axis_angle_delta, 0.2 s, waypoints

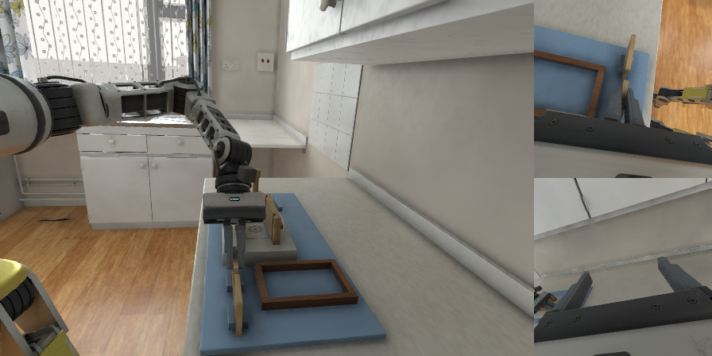R 364 -437 376, 94 33 -7, 33 -94 -3, 110. L 432 107 67, 14 -63 -77, -97 -22 0, 7. Base. Camera 505 -344 370, -5 95 -31, 100 7 5

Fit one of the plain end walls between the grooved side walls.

left position: 0.0 0.0 0.4; gripper: 0.0
base: 0.0 0.0 0.0
